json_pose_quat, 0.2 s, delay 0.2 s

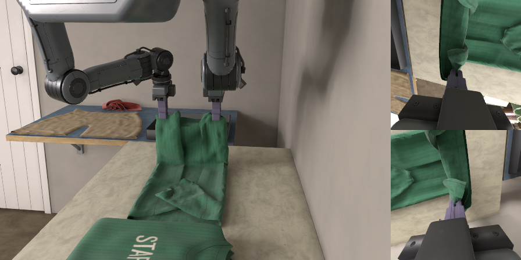R 585 9 209, 16 6 -99, 93 33 17, 4. L 513 189 208, 16 7 -98, -93 -33 -17, 4. Base. Camera -651 -567 546, 85 45 -27, 47 -88 0
{"right": {"position": [0.585, 0.009, 0.209], "rotation": [0.047, 0.575, 0.814, 0.071], "gripper": 0.004}, "left": {"position": [0.513, 0.189, 0.208], "rotation": [0.074, -0.813, 0.576, -0.046], "gripper": 0.004}, "base": [0.000, 0.000, 0.000]}

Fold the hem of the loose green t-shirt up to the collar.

{"right": {"position": [0.580, 0.007, 0.215], "rotation": [0.049, 0.574, 0.814, 0.075], "gripper": 0.002}, "left": {"position": [0.509, 0.186, 0.215], "rotation": [0.078, -0.812, 0.576, -0.048], "gripper": 0.000}}
